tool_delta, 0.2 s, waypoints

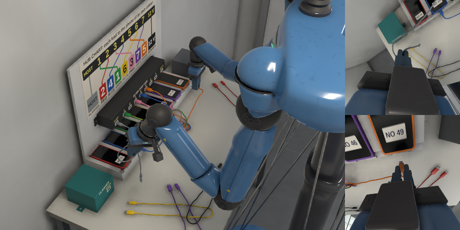R 119 1268 1642, 0 100 0, 44 0 90, 11. L -125 1052 1011, -41 88 22, 88 32 36, 3. Base. Camera 2106, 1 66 75, 100 -1 0

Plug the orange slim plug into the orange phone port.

R508501503500500500489 L500500500500500500502
